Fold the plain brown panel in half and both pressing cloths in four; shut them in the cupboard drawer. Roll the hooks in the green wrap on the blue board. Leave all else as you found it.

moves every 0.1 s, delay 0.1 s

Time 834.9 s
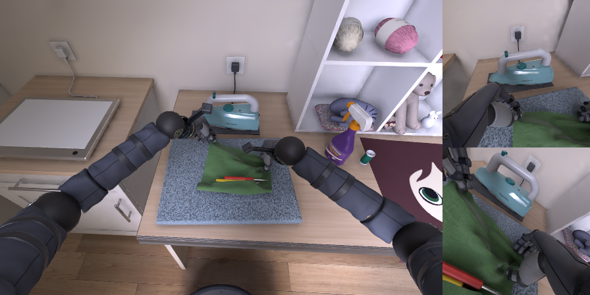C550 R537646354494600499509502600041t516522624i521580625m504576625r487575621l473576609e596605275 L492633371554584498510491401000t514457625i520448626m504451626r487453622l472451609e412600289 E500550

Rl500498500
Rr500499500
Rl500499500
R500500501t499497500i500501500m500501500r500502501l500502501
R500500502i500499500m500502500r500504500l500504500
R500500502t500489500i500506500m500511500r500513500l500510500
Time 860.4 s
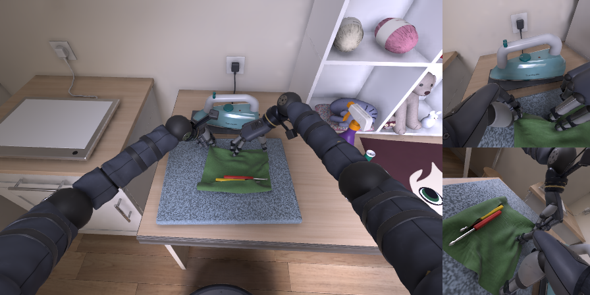C550 R525646369499600500401499489096t515489623i524604625m506605625r490540566l478539560e572590301 L490643376545589498514491401000t515458625i521449626m505451626r487453622l472451609e418600292 E500550

R499501500t500502500i500498500m500498500
Rm500497500
R498501499t500505501i500499500m500498500
Rt500511502i500496501m500495500r500500498l501500498
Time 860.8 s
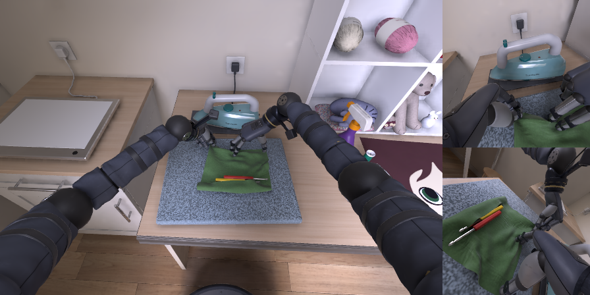C550 R524646369499600500401499489096t515491623i524602625m507604625r490540566l478539560e571590301 L490643376545589498514491401000t515458625i521449626m505451626r487453622l472451609e418600292 E500550

R499501500t500514503i500494502m500494501r500500497l501500497
R499501500t500510502i500496501r500500497
R498501500t500511501i500496501m500495501r500500497l501500497
R497502500t501513501i499495501m500494501r500500497
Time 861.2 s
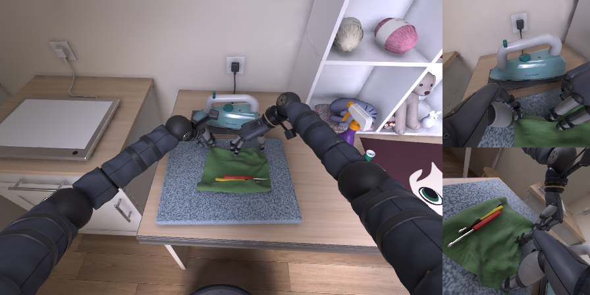C550 R524646369499600500401499490083t515500626i524597626m506599626r490540563l479539557e571590301 L490643376545589498514491401000t515458625i521449626m505451626r487453622l472451609e418600292 E500550

Rt501516500i499493501m500492500r500500497l500500498
R498502499t501515500i500494500m500493500r500500497l500500498
Rt501514499i500494500m500494499r500500497l500500498
R498503499t501508499i500496499m500496499l500501498
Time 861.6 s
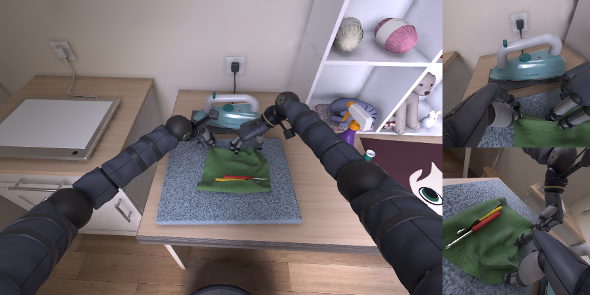C550 R523646369500600500401500489063t515512626i523590627m507591626r490540560l479539554e571590301 L490643376545589498514491401000t515458625i521449626m505451626r487453622l472451609e418600292 E500550

Rt501505499i500498499l500500499
R498502499t500496500i500502499m500501500r500500502l500500502
R498502500t500489499i500506499m500505500r500500504l500499504
Rt500486499i501506499m500506500r499502506
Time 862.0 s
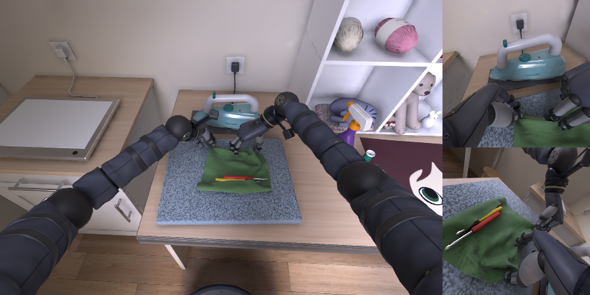C550 R522646369500600500401500489061t515513625i523589626m506589625r491539560l479539554e571590301 L490643376545589498514491401000t515458625i521449626m505451626r487453622l472451609e418600292 E500550

Rt500486499r499501505
Rt500489499l500500502
Rt500493499i500501500
Rl501500502
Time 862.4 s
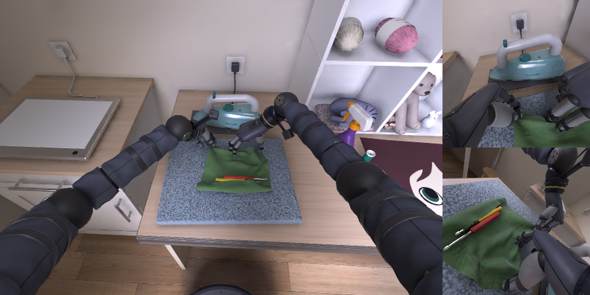C550 R522646369499600500401499489080t515498624i524594625m507593625r490540565l478539558e570590301 L490643376545589498514491401000t515458625i521449626m505451626r487453622l472451609e418600292 E500550

Rt501500500m500501501
Rt500503501
Rt500504501i500499500m500500501
R501501500t500511501i500496500m500496500
Rt500518501i499492501m500491500r500500497l500500498
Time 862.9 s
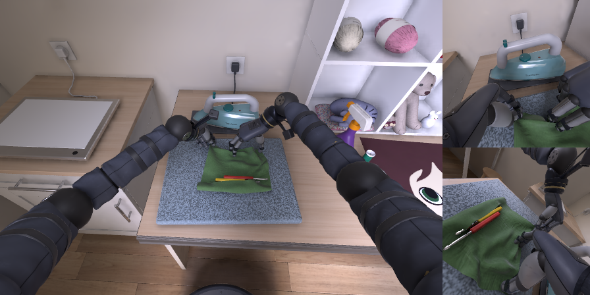C550 R522646369499600500401499489081t515498624i524594625m507594625r490540566l479539559e571591301 L490643376545589498514491401000t515458625i521449626m505451626r487453622l472451609e418600292 E500550

R502501500t501522500i499490501m500488499l501500497
R502502500t501521499i499490500m500489499r500500497
R502502500t501518498i500491499m500491499r500500497l501501497
R501502500500500501500t501511498i500493499l500500498
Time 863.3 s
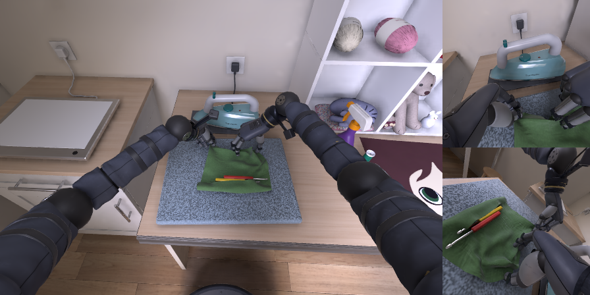C550 R523646369499600500401499490052t515515625i523583626m506582625r490540563l479539556e571590301 L490643376545589498514491401000t515458625i521449626m505451626r487453622l472451609e418600292 E500550

R501502500t500502499i500498499m500499500r500500499l501500500
R501501500t500493501i500502500m500502501r500500502l500500502
R502501500t499488501i501505500m500505501r500499503l500500502
R503501500t499489501i501502501m500502501r500499503
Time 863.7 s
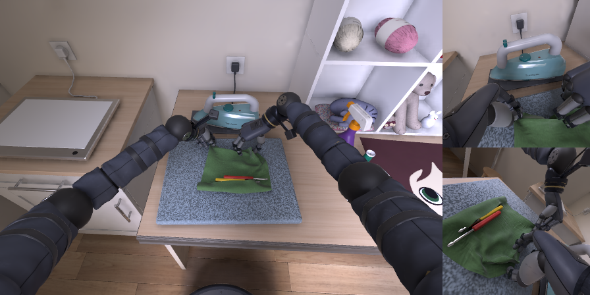C550 R524646369499600500401499490040t516523623i523578625m506578624r490540562l479539556e571590301 L490643376545589498514491401000t515458625i521449626m505451626r487453622l472451609e418600292 E500550

Rt500490500r500500502l500500502
R503502500t500497500i500497500m500497500r500501502l500500503
R503502500t500505500i500498500m500498500r500501501l500500502
R504502500t501512499i499496499m500496499r500501498l500500499
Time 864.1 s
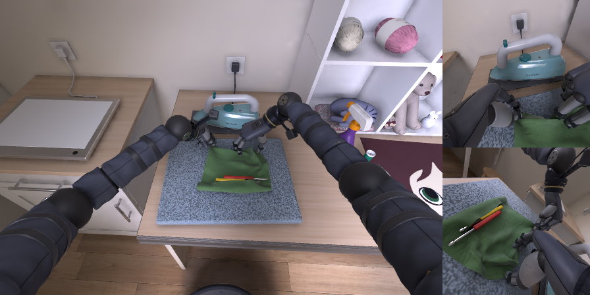C550 R525646369499600500401499490050t515515624i524580626m507580625r490540565l478539558e572590301 L490643376545589498514491401000t515458625i521449626m505451626r487453622l472451609e418600292 E500550

Rt501518497i499493499m500493498r500500497l501500497
R502502500t502521496i499491499m500491498r500500497
R502501500t501517496i500492499m500492498r500500497l501501497
Rt501510498i500492499m500493499r500500497
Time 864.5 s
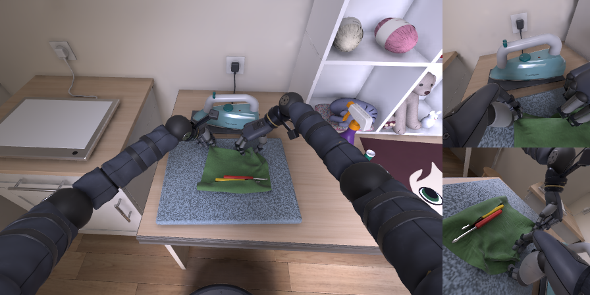C550 R526646369499600500401499490027t516532622i523574625m506573624r490540563l479539557e572590301 L490643376545589498514491401000t515458625i521449626m505451626r487453622l472451609e418600292 E500550

R503501500t500505499i500493499m500495499r500500497l500501498
R503500500t500500501m500497501r500500497l500500498
Rt499496502i500498500m500500501l500501498
Rt499494503r500501497l500501498
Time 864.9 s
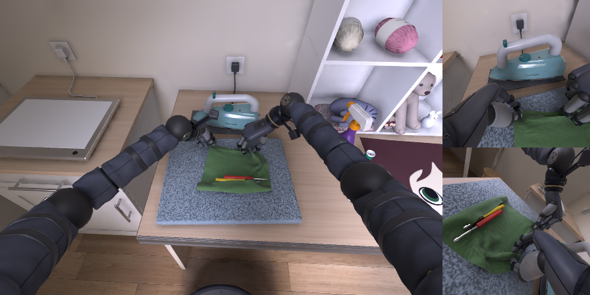C550 R527646369498600500401498490010t516541620i523567624m506566623r490540559l479540554e573590301 L490643376545589498514491401000t515458625i521449626m505451626r487453622l472451609e418600292 E500550

Rt499494502i500500501m500501501r500501499
Rt500496502i500501501r500502500
Rt500497501r500501502l500500502
Rt500497501r500500503l501499503
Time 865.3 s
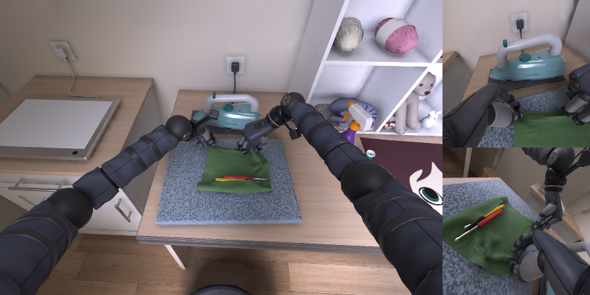C550 R527646369498600500401498490017t515535623i523567625m506567624r490541558l478541552e573590301 L490643376545589498514491401000t515458625i521449626m505451626r487453622l472451609e418600292 E500550

Rm500500501l501499502
R500501500500500501500t500496501r500500502l501499502
R501501500i500496500m500497500r500499506l500499505
R501501500500500501500t500503500i500498500m500498500r500499505
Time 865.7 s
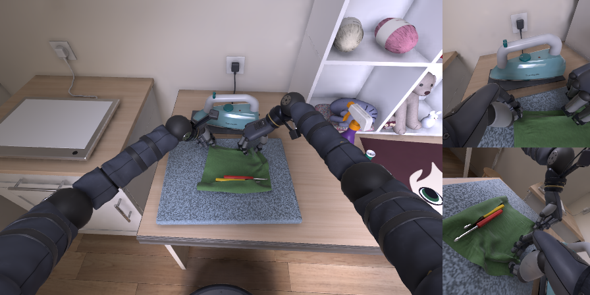C550 R527646369498600500401498490018t516533623i523567625m506567625r490542561l479540555e573590301 L490643376545589498514491401000t515458625i521449626m505451626r487453622l472451609e418600292 E500550

Rt501514496i499493498m499493497r500499501l500500501
R501501500499500501500t503525490i499488496m499489495r500500497l500500497
Rt503527487i498485495m499487494
R500499501500500501500t502517491r500500497l501501498
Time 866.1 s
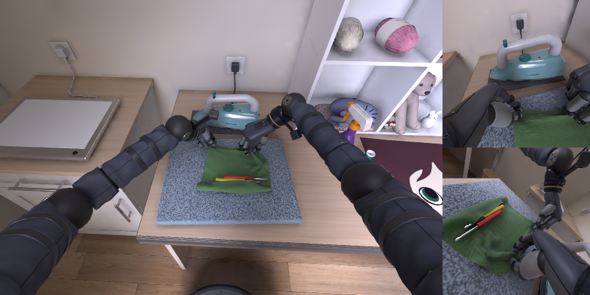C550 R527646369497600499401497489000t517546620i523560623m506559622r491540563l479539557e573590301 L490643376545589498514491401000t515458625i521449626m505451626r487453622l472451609e418600292 E500550

R500499500t502516492m500492497r499500497l501501498
R500499500500500501500i499488496m500492497l501501498
Rt502516492i499487496r500500497l500500498
R500500500500500501500t502517491i498486495m500491496l500500498
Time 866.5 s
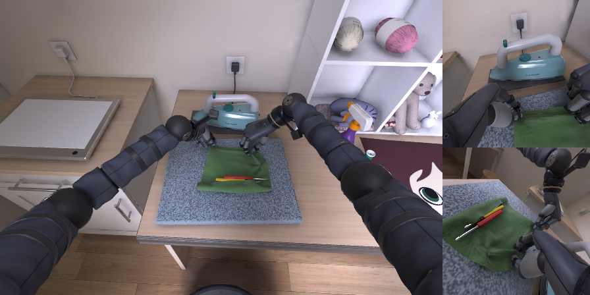C550 R527646369496600499401495489000t517548619i523561624m506557622r490540560l479540554e573590301 L490643376545589498514491401000t515458625i521449626m505451626r487453622l472451609e418600292 E500550

R500500500t502518491m500490496r500501498l500500498
Rr500501498l500501498
R500499500i498486495
Ri498485495r500501499l500501499
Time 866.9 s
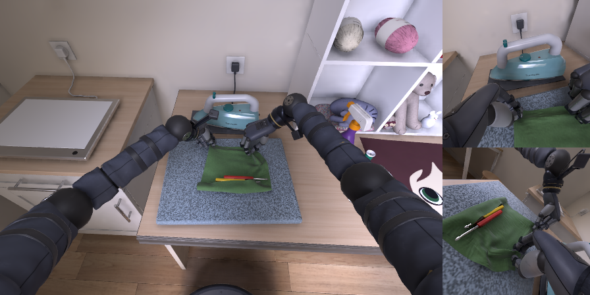C550 R527646369495600499401495489000t517548619i523561624m506557623r490541557l479541552e573590301 L490643376545589498514491401000t515458625i521449626m505451626r487453622l472451609e418600292 E500550

Rt502519490m499489495
Rr499502499
Ri497485494
Ri497484494
hold
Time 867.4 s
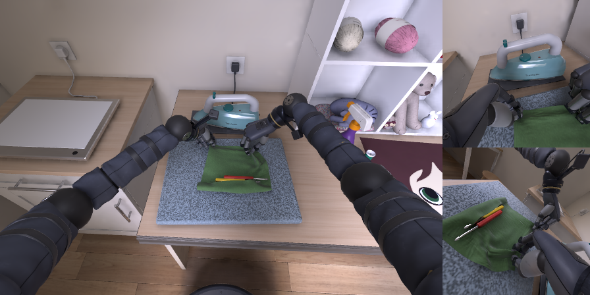C550 R527646369495600499401495489000t516549620i523561625m505556623r490543556l478542551e573590301 L490643376545589498514491401000t515458625i521449626m505451626r487453622l472451609e418600292 E500550

R500497500500502500500
R500493500499503499500e507497499
R500491500499504498500
R499490500499505497500
R499491499498505497500t502520490
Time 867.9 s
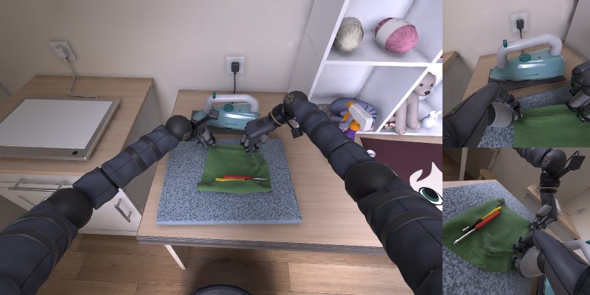C550 R527644369496600499400496493000t516548620i524561625m505556623r490543556l478542551e575590301 L490643376545589498514491401000t515458625i521449626m505451626r487453622l472451609e418600292 E500550

R500491500498505497500
R500493500m501490495
Rm501489495
hold
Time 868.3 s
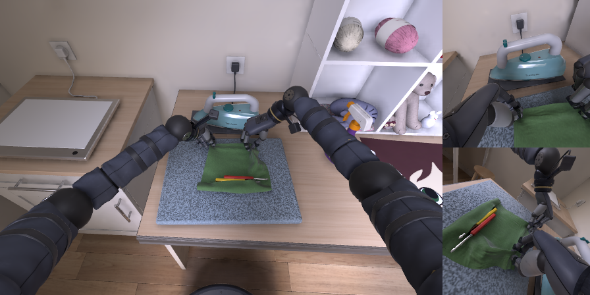C550 R527640369500600497400500500000t517549620i524561625m505556623r490543556l478542551e577589300 L490643376545589498514491401000t515458625i521449626m505451626r487453622l472451609e418600292 E500550

Rt502520489i497482493
hold
R500496498500501500500 L500494498499501501500
R500490496500502500500m498488494 L500486495
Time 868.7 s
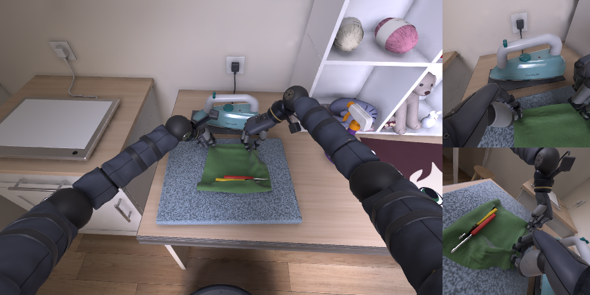C550 R527640369500600497400500500000t518549620i525561625m507556624r490543556l478542551e577589300 L490643376545589498514491401000t515458625i521449626m505451626r487453622l472451609e418600292 E500550

R500487494500502500500 L500480493499501501500
R500486493500502500500 L499479493499501501500e492491504
R500485492500503500500 L499479491499502501500
R500484490500503500500 L499480487499503501500
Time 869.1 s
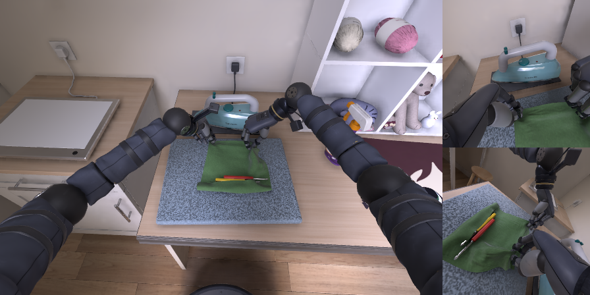C550 R527635366500600497400500503000t517549620i524561625m505555623r490543556l478542551e580590299 L490635373543590496512490401000t515458625i521449626m505451626r487453622l472451609e416598293 E500550

R499485487500503500500 L500479485499503501500
R500485486500504500500 L499479484500502502500
R499486485500504500500 L499481482501503502500
R499487483499503500500 L499483480501504501500
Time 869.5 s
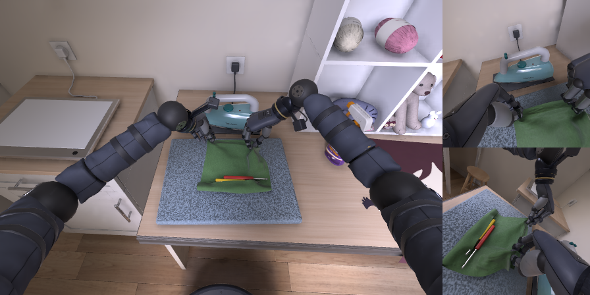C550 R527628361500600497400500509000t517549620i524561625m505555623r490543556l478542551e586591295 L490626366541591494509490401000t515458625i521449626m505451626r487453622l472451609e412596293 E500550

R499489482499503500500 L499485479501504501500
R499489482500504500500 L499486479502503501500
R500491481500504500500 L498488477503503501500
R500493480500504500500 L499491475504503501500
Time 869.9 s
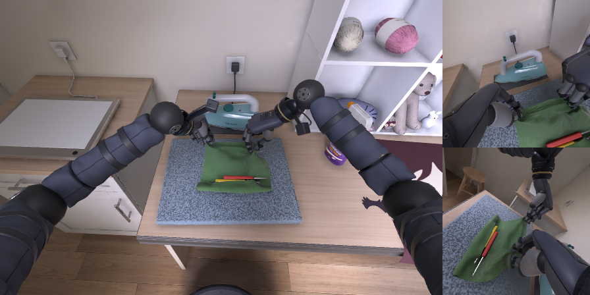C550 R526623353500600497401500514000t517549620i524561625m505555623r490543556l478542551e592592291 L490620357540592495504493400000t515458625i521449626m505451626r487453622l472451609e407595291 E500550

R499495480500505500500 L499493475504503502500
R499496480499505500500 L498494475504503502500e488499492
R499497485 L498495482503502501500
R500498494500501500500 L499498492
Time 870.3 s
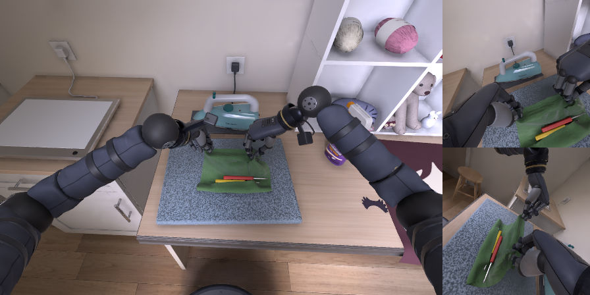C550 R526621345499600497402500520000t517549620i524561625m505555623r490543556l478542551e597594286 L489617347537593499500499400000t515457625i521449626m505451626r487453622l472451609e402596287 E500550

hold
R501501501
hold
hold
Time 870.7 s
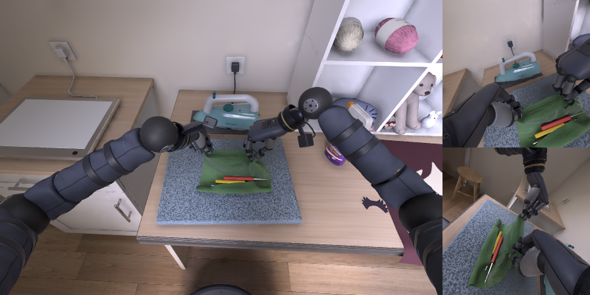C550 R526621344499600497402500520000t517549620i524561625m505555623r490543556l478542551e598594285 L489617346538593500500500400000t515457625i521449626m505451626r487453622l472451609e401596286 E500550

hold
R500503495501504500500 L500502494501500500500
R500506490502508500500 L499504488502501500500
R500507487502510499500 L499505484502502500500
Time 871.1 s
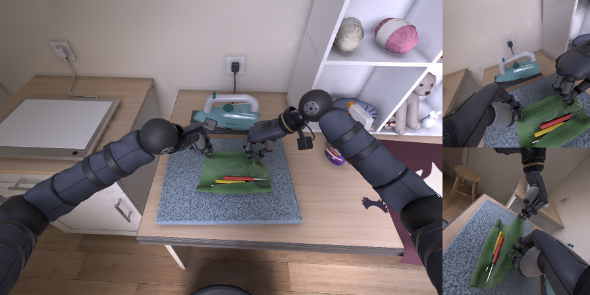C550 R526622342499600497403500524000t517549620i524561625m505555623r490543556l478542551e599595284 L489617344538593500500501400000t515457625i521449626m505451626r487453622l472451609e401596285 E500550

R500506486502510499500 L499504484502501500500
R500507486503512499500 L498506483503501501500
R501507485505514499500 L498507481503501501500
R501506483506514500500 L498507479503501501500
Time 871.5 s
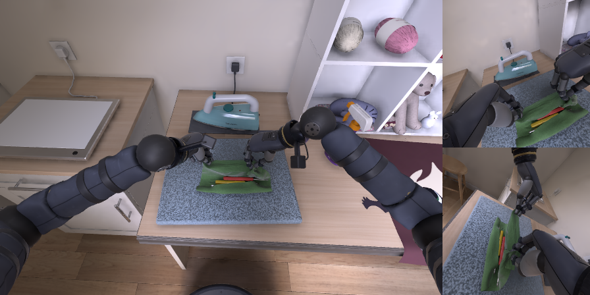C550 R525624337500600502408499540000t517549620i524561625m505555623r490543556l478542551e603597277 L489619337537593503497505400000t515457625i521449626m505451626r487453622l472451609e398598281 E500550

R501506483505514500500 L498507479504501502500
R500508485504515500500 L498509481504502502500
R501510487504515500500 L498512484503502501500
R501511488504515500500 L497513485503502501500e492502488
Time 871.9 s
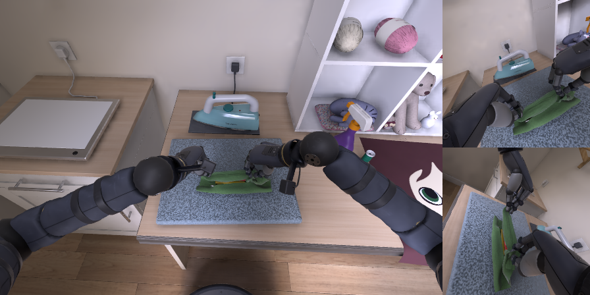C550 R525627330500600509418495557000t517549620i524561625m505556624r490543556l478542551e606601268 L488623329536593508495510401000t516456624i521447626m505451626r487453622l472451609e396601276 E500550

R501510489503514500500 L497511485503502502500
R501506494502509499500 L498507490502501501500
R502502499501504499500 L498503497
hold
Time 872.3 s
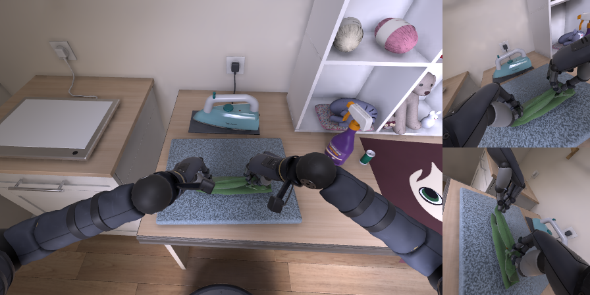C550 R524630326502599513428492569000t517549620i524561625m505556624r490543556l478542551e606605262 L488626324536593510493514401000t518455624i522446627m505452626r487453622l472451609e393602271 E500550

hold
R502501501 L498500500500500501500
L498500500
hold
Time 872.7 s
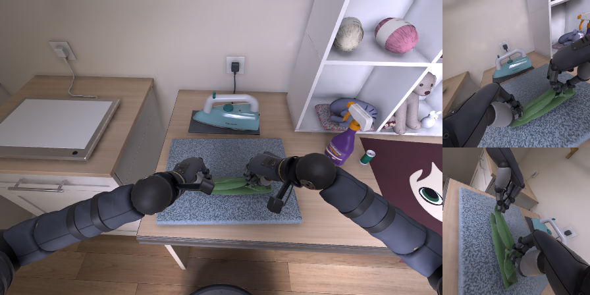C550 R524630326501599512428492569000t517549620i524561625m505556624r490543556l478542551e606605261 L488627324536593511493514401000t518455624i522446627m505452626r487453622l472451609e393602271 E500550

hold
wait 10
R500504497503502496500 L499504497501500501500
R498507492507504492500 L499508492502501501500
R497508490508505491500 L499510490502501500500
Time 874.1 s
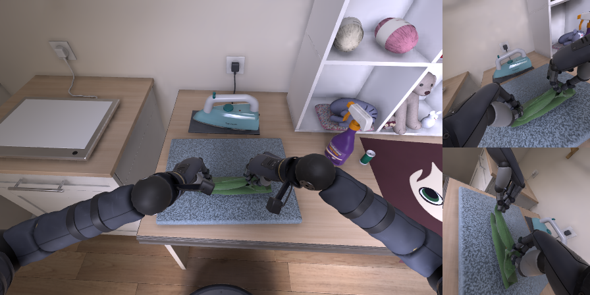C550 R524631326503599514428493569000t517549620i524561625m505556624r490543556l478542551e605606261 L488627324535593511493514401000t518455624i522446627m505453626r487453622l472451609e393603270 E500550

R496507490508505491500 L499509490502501500500
R497507493508504491500 L500509492502501500500
R497507495507504492500 L500509494
R498507495506503493500 L500509495501500500500
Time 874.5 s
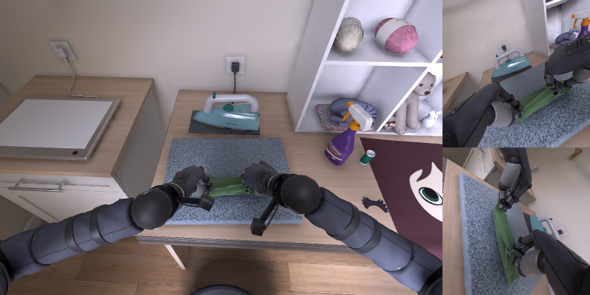C550 R523633322517595525432493573000t517549620i524561625m505555624r490543556l478542551e601611258 L488631320536592513491518402000t518455624i522446627m505453626r487453622l472451609e392604266 E500550

R498506495506503493500 L499509495502500500500
R498506495507503493500 L499509495
R498506495506503493500e492506498 L500508496501500500500
R499504497 L500505497501500500500
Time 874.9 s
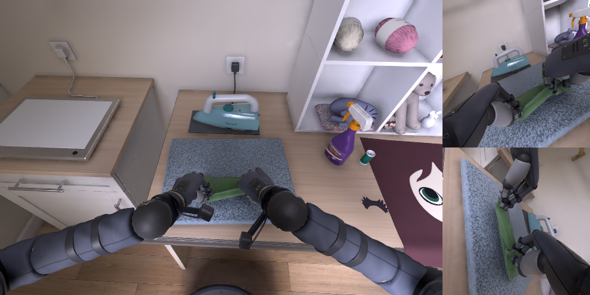C550 R522636320528590533435493575000t517549620i524561625m505555624r490543556l478542551e596615256 L488635318536592515491520402000t518455624i522446627m505453626r487453622l472451609e391606263 E500550

R500502500501501498500 L500502499
hold
hold
R501502497501500499500 L499503498499500501500
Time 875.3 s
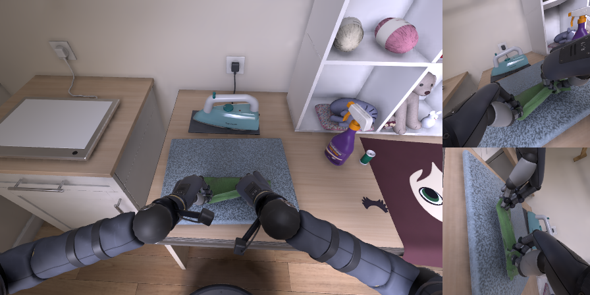C550 R522637320532588535436493576000t517549620i524561625m505555624r490543556l478542551e595615256 L488636317536592516491521403000t518455624i521446627m505453625r487453622l472451609e391606261 E500550

R501504494 L499506495498499501500
R501505492501500499500 L499507494498499501500
R501505493502501498500 L499507494498500502500
R501504495 L499507496498500502500
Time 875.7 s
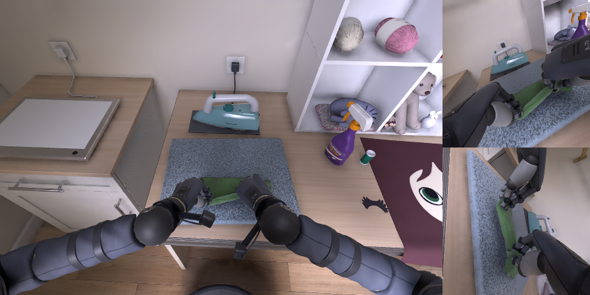C550 R522638318533587536436493576000t517549620i524561625m505555624r490543556l478542551e595616254 L488638315535593515492519402000t518455624i522446627m505453626r487453622l472451609e392607261 E500550

R502504497501500498500 L499507497499500502500
R502505498501500498500 L500507498499500503500
R502505498 L500506498499499503500e503501503
R502504498501501499500 L499506498499499503500
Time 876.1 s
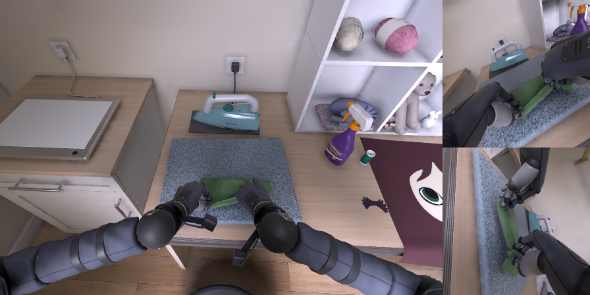C550 R523640316535586538435493576000t517549620i524561625m505556624r490543556l478542551e595616253 L488641314532594513491516402000t518455624i522446627m505453626r487453622l472451609e393608260 E500550

R503504498 L499506498
L499504499500500502500
R502501500
hold
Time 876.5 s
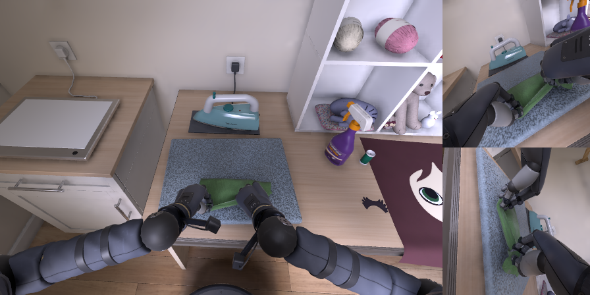C550 R523642315536585538436493576000t517549620i524561625m505556624r490543556l478542551e596617251 L488643313530595512491515402000t518455624i522445627m505453626r487453622l472451609e394609261 E500550

hold
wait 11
R501500501501500499500t502519490i497483494m500489494 Lt499483493i498516494
R500500501t500507496i497489496m501495497r500499502l500500502 L500499501t498490496i499511496m500501498r500498500l500498500
Rt499491502i498497499m501502500r500498506l501499503 Lt497504499i500500498m499492499r500492500l500493500
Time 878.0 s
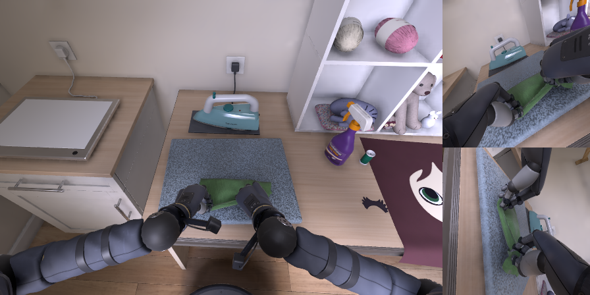C550 R523642315536585539436493576000t517549620i525561625m505556624r490543556l478542551e595617251 L488643313529595512491515402000t518455624i521445627m505453625r487453622l472451609e394609261 E500550

R500499500t498483504i499501500m501506502r500498509l501498507 L501499501t497505500i500501498m499493500r500494500l500494500
R500498500499501501500t498480505i500503500m501509502l500499504 L501498501t496514501i499492499m499486501r501492500l500488500
R500497499r500499505 L500497500t498510501i499497499m500493501r500495500l500494500
R500497499499500501500t499493501i500504500m500504500r500500502l500500502 L500496500t499510500i499492499m500492500r500491500l500493500
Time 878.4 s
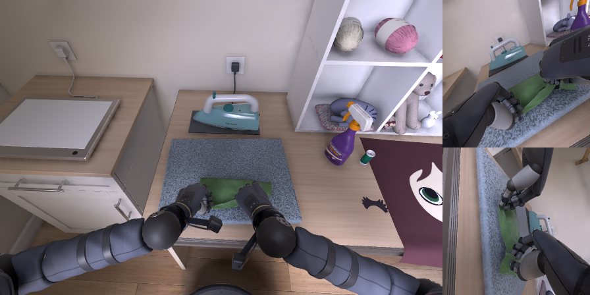C550 R523641316537585538436493577011t515534624i524561625m506561625r490541564l479540557e595617252 L489643314529595512491515402002t515461624i521444625m504444625r487445622l472443609e394609261 E500550

R501496500499499501500i500503500m500502500r500500501 L500497500t500504500i500497500m500497500r500494500l500496500
R501496500499500501500t500498499i500504500m500503500 L500497501t501504500i500495501m500495500r500493500l500493500
R501496500498500502500t500498500 L499496501t501504500i500496501m500496500r500495500l500494500
R503492501496502506500t500497500i500503500m500503500l501499501 L499492501i500496500m500496500r500495500l500495500
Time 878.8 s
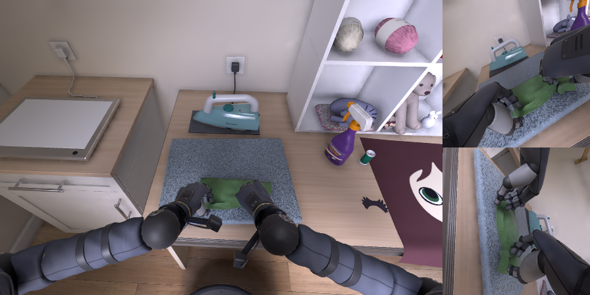C550 R523640315535586537436493577024t515527624i524567625m507567625r490540566l478540558e596616252 L488641314529595512491515402020t515470624i521436626m504436625r487436622l472434609e394608262 E500550

R506487502493504509500t500497500i500503500m500503500 L498488501499499499500t500503500m500497500
R508485502492504511500 L498486501499499498500t500503500i500497500m500497500r500497500l500497500
R508485502492504511500t500497500i500503500m500503500 L497485502499499498500t500504500i500497500m500497500r500497500l500497500
R508486502492504511500 L497485502t500504500i500496500m500497500r500497500l500496500
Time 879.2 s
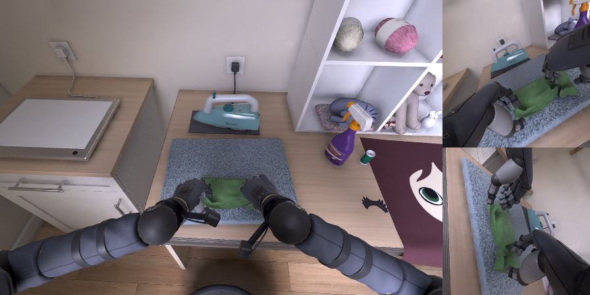C550 R525635316526592528440492580030t515524624i524570625m507570625r490540566l479539559e598614253 L488637314530595512492515401027t515474624i521432625m504432625r488431622l472430609e394608263 E500550

R508485502491505512500t500497500i500502500m500502500 L498485502499500499500t500504500m500496500r500497500l500497500
R510485504492506512500 L497486504499499498500t500503500i500497500r500497500l500497500e497493508
R511486506492506513500i500502500m500502500 L496486506498499498500t500504500i500497500m500496500r500496500l500497500
R512487506493506514500i500501500 L496487507498499499500i500497500l500497500
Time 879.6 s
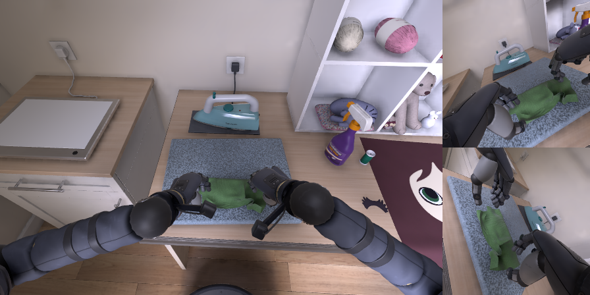C550 R528629316511598515447493585035t514521624i524572625m507572625r490540566l479539559e603611253 L487631316532594511493514401035t515478624i521428625m504428625r487428622l472426609e392605265 E500550

R513486506493507514500t501498500i500502500m500502500 L497486507498499499500t500504500i500496500m500497500r500497500l500496500
R513486506493507513500e514488496 L497486507498499498500m500497500r500497500
R511487506493506512500 L496487507499499498500
R507492504496504508500 L497492504
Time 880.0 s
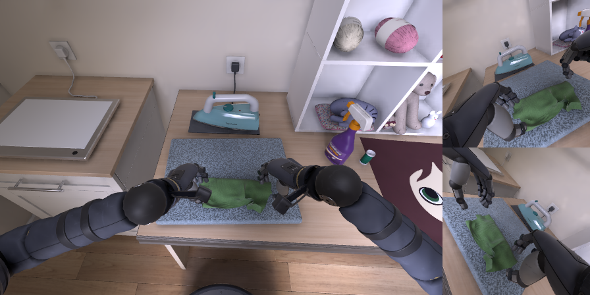C550 R532623318492600504457492590039t515520624i524574625m507574625r490540566l479539559e608607251 L485625318534594508495511401044t515482624i521424625m504424625r487424622l472421610e391602269 E500550

L499498501
hold
R500500500500500500500
hold
